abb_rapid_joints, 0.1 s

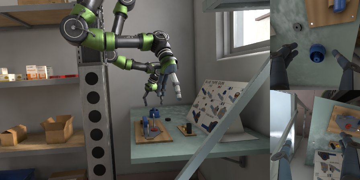R joints -10 -42 130 -40 -85 -93, 216 -269 242, 0 0 -100, -26 96 0, 126, tips 0 -75 146, 12 74 147, -12 74 147. L joints 3 -27 103 -12 -108 -18, 226 250 119, 11 0 -99, -96 25 -11, 93, tips 0 56 146, 12 -55 147, -12 -54 147. Torso joints 838. Base. Camera 53 -958 338, 4 99 -10, 100 -4 -6
T_ROB_R: MoveAbsJ [-9.7,-41.8,129.9,-40.0,-84.8,-93.0], vmax, fine, tool0;
T_ROB_R: g_MoveTo 126.1;
T_ROB_R: Set_thumb [0.0,-74.9,145.6];
T_ROB_R: Set_index [11.5,73.6,146.7];
T_ROB_R: Set_middle [-11.5,73.6,146.7];
T_ROB_L: MoveAbsJ [3.4,-26.5,102.6,-11.6,-107.8,-17.6], vmax, fine, tool0;
T_ROB_L: g_MoveTo 93.4;
T_ROB_L: Set_thumb [0.0,56.1,145.7];
T_ROB_L: Set_index [11.5,-54.7,146.9];
T_ROB_L: Set_middle [-11.5,-54.2,147.0];
Set_torso [837.7];
Set_base [0.0,0.0,0.0];

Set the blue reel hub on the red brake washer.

T_ROB_R: MoveAbsJ [-9.8,-41.8,129.8,-40.0,-84.9,-93.0], vmax, fine, tool0;
T_ROB_L: MoveAbsJ [16.7,-20.3,95.5,-20.9,-108.2,-31.5], vmax, fine, tool0;
T_ROB_L: g_MoveTo 93.9;
T_ROB_L: Set_thumb [0.0,56.2,146.0];
T_ROB_L: Set_index [11.5,-54.9,146.8];
T_ROB_L: Set_middle [-11.5,-55.2,146.8];
Set_base [0.2,0.2,0.0];
